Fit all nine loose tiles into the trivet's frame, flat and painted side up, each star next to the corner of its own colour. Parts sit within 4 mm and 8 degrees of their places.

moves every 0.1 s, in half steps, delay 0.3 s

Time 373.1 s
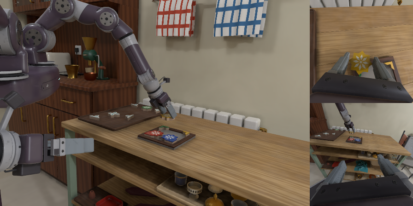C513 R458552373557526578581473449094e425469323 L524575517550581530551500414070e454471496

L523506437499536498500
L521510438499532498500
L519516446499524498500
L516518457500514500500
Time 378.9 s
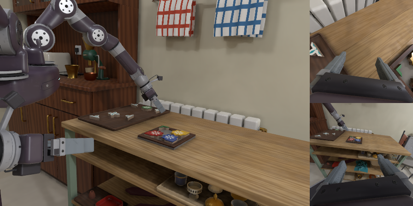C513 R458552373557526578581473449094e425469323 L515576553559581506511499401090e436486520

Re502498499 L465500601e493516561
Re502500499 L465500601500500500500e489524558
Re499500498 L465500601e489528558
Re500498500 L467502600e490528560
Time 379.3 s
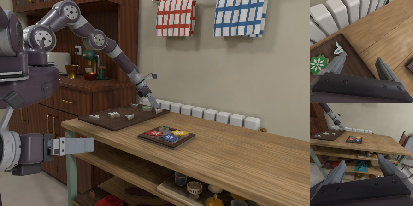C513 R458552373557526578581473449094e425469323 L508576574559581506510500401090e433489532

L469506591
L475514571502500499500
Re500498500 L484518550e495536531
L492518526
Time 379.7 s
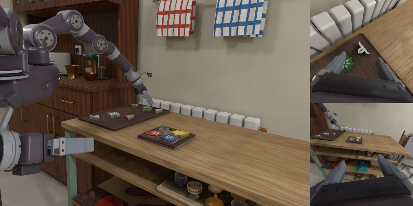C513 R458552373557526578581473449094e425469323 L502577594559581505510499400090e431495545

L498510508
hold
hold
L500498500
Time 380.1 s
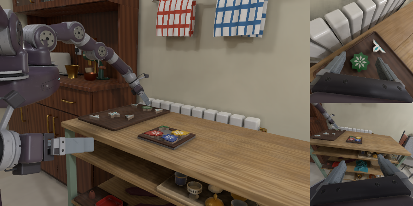C513 R458552373557526578581473449094e425469323 L498581606559581505509499400090e430503552

hold
hold
hold
hold
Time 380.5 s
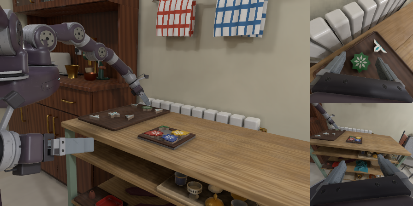C513 R458552373557526578581473449094e425469323 L498581606559581505509500400090e430503552

hold
L499496498
hold
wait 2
L499508498500498500500
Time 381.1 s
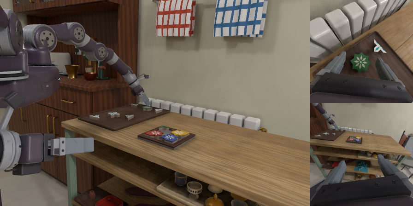C513 R458552373557526578581473449094e425469323 L499581606559580505509500400090e430503552

L500518496500496500500
L502524496
L502522499500498500500
L499516498500498500500e504508502
L497510499
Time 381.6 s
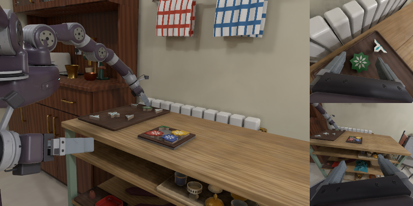C513 R458552373557526578581473449094e425469323 L499583605559581506511500401090e430504551

hold
hold
hold
L500498500500500500469
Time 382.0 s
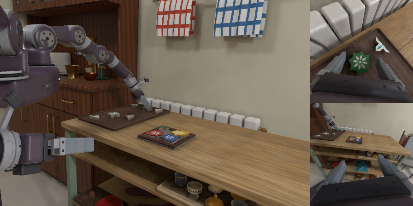C513 R458552373557526578581473449094e425469323 L499587605559581507512500401090e430506552

hold
hold
hold
hold
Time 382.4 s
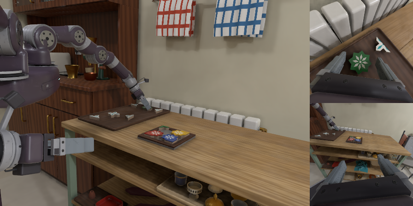C513 R458552373557526578581473449094e425469323 L499587605559581507512500401078e430507552

hold
L497486499
L499472498
L500450488500502500500
L504438472500506500500
L510448440500512500500
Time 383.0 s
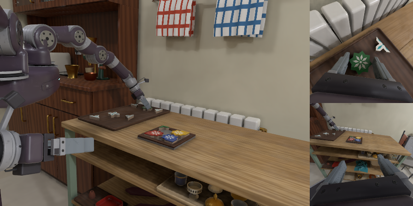C513 R458552373557526578581473449094e425469323 L499586605559581507512500401070e430506552

L517470412498520501500
L519488397498524501500
L520496391498526501500
L520500391498526501500
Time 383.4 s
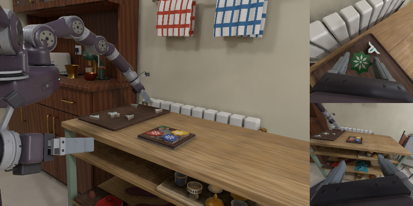C513 R458552373557526578581473449094e425469323 L500576599559580505508500400070e431493549

L520498391498524501500
L520498391500524500500
Re502500499 L520498391500526500500e511488453
L519500393498526501500
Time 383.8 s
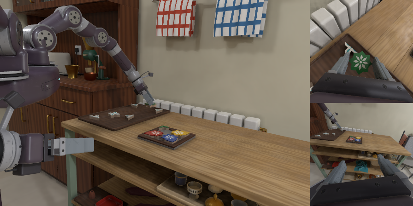C513 R458552373557526578581473449094e425469323 L504575578559581495492500400070e434485540

L519500393497526499500
L519500393497524499500
L520496394500524500500
L519498393500526500500
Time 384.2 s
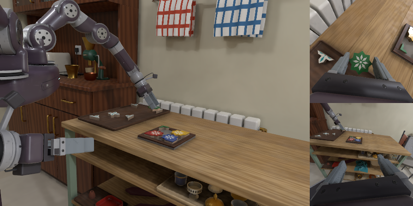C513 R458552373557526578581473449094e425469323 L509575556556581486475501403070e436482531

L517498394498526501500
L518498395497524499500
L518500395499524498500
L517502398500522500500
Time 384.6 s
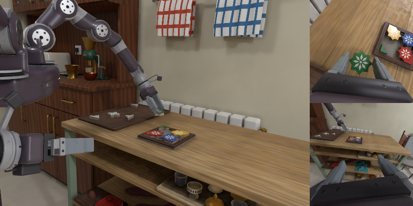C513 R458552373557526578581473449094e425469323 L513575534553581476458500409070e440480522

L516506404500520500500
L512516427499514498500
Re502500499 L508522451e507528477
L503518477e503520489
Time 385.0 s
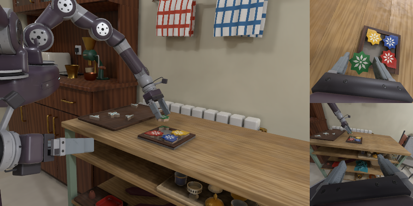C513 R458552373557526578581473449094e425469323 L517576512548582468444500417070e444479513

L500510493e502512496
L498502501500500500500e501504502
Le501502502
hold
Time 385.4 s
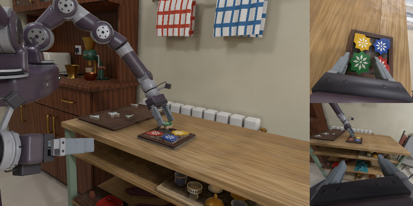C513 R458552373557526578581473449094e425469322 L519580500546581464439500421070e446483507

hold
hold
hold
L498498504
hold
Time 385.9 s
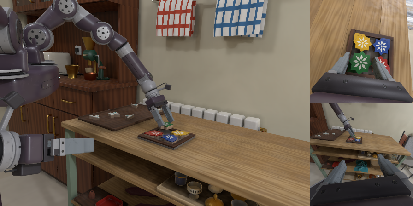C513 R458552373557526578581473449094e425469322 L519580500546581464439500421070e446483507

L497498502
hold
L497498502
hold
hold
L498498501
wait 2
L498500501
L500504500497500499500
L499506498
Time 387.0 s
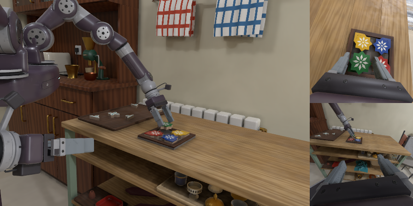C513 R458552373557526578581473449094e425469322 L519580500546581464439500421070e446484507

L498506501
L498506501
L498506501
L498508501
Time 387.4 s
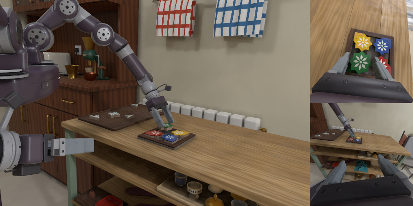C513 R458552373557526578581473449094e425469322 L520582500546581464439499421070e447485508

L498506504
L498504504
L497502502
L497502502
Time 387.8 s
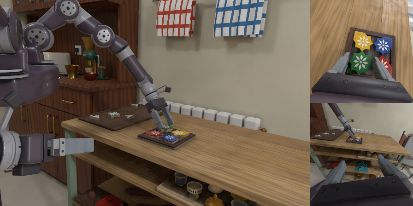C513 R458552373557526578581473449094e425469322 L520584500546581464439499421070e447486508

hold
hold
hold
L498498501500500500520
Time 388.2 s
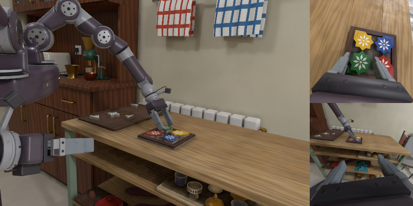C513 R458552373557526578581473449094e425469322 L519584500546581464439499421070e447487508

hold
hold
hold
hold
hold
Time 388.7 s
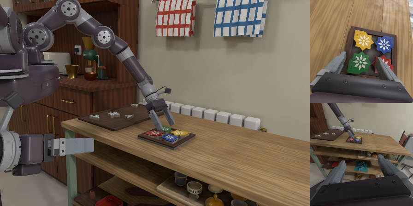C513 R458552373557526578581473449094e425469322 L519584500546581464439499421090e447487508

L498482501
L494466506
L476458522500496500500
L456460539500494500500
L435474558501490502500
L422490571501488502500
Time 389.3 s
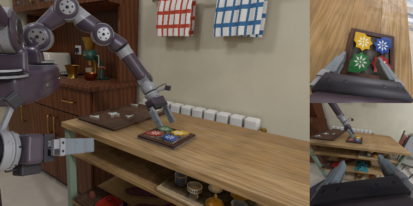C513 R458552373557526578581473449094e425469322 L519580501546581464439499421090e446484508

L417500579501488502500
L415502580499486503500
L414502578499486503500
Re499500498 L414502578502486503500e463476539
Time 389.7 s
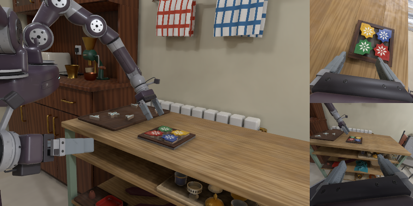C513 R458552373557526578581473449094e425469322 L505576513549581468445500416090e438476512

L414502578502486503500e464480541
Re499500498 L415502580502486503500e463480543
Re500502500 L412504579501486502500e462484545
L414502578501486502500e458490542
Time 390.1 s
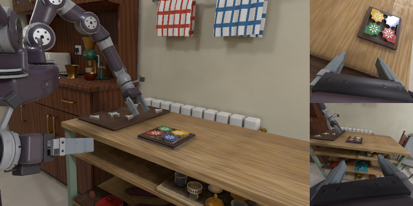C513 R458552373557526578581473449094e425469322 L488576529551582473454500411090e428473519

L413502581502486503500
L414502578500486504500
L418506573500488504500
L424510567502490503500
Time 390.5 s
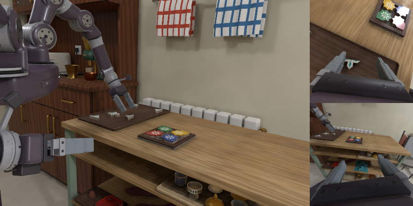C513 R458552373557526578581473449094e425469322 L471576545553582479463500407090e419469528

L440518555501492502500
L459524537
L478520521
L491512508
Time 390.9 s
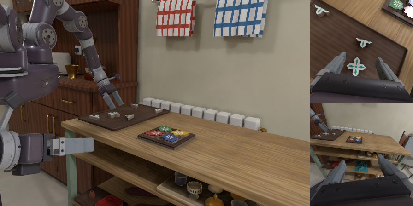C513 R458552373557526578581473449094e425469322 L455577560553583483471500404090e410470536

hold
hold
hold
hold
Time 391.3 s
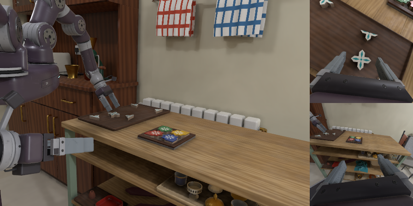C513 R458552373557526578581473449094e425469322 L451581563553583484472499404090e407473540

hold
L502500499
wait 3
L505508497500498500500
L510516494501496502500
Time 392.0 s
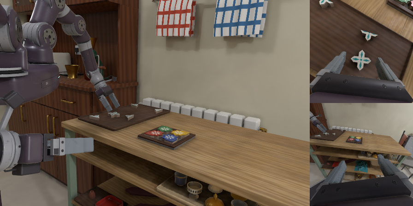C513 R458552373557526578581473449094e425469322 L451581563553583484472499404090e407473539

L510524494501496502500
L507524496500496500500
L503518498
L500510500
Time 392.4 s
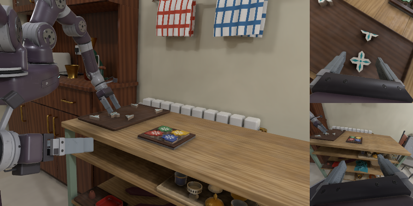C513 R458552373557526578581473449094e425469322 L453583562553584485473500404090e408475539

hold
hold
hold
L498500501502500499469
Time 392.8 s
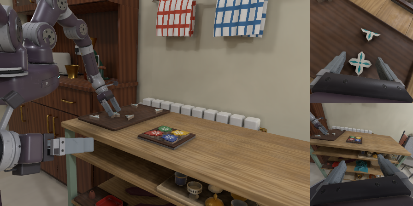C513 R458552373557526578581473449094e425469322 L454587562553584485475499403090e409478539

hold
L500500500500500500500
L500500500
hold
hold
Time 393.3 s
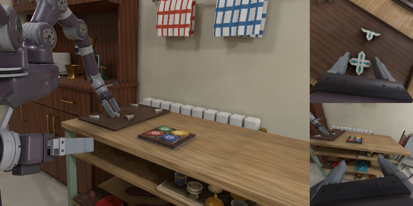C513 R458552373557526578581473449094e425469322 L453587562553584486475500403070e409478539

L500488500
L502472499
L506452491
L517440478500504500500
L542452453500508500500
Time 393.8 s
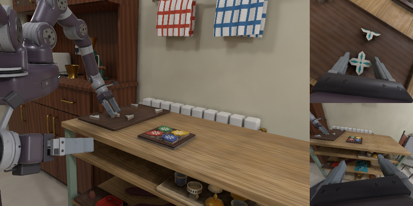C513 R458552373557526578581473449094e425469322 L453586562553584486475500403069e409477539

L565472430497512499500
L577490415497514499500
L579496414499514498500
L577498415499514498500
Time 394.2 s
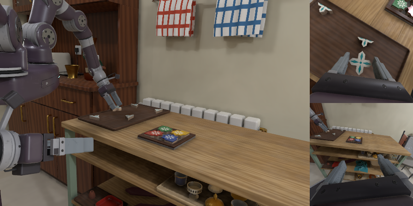C513 R458552373558526578581473449094e425469322 L458576557552584486473501404069e411468534

L577498415499514498500
L578498413499516498500
L578498413499516498500
L578498413497514499500e545510459
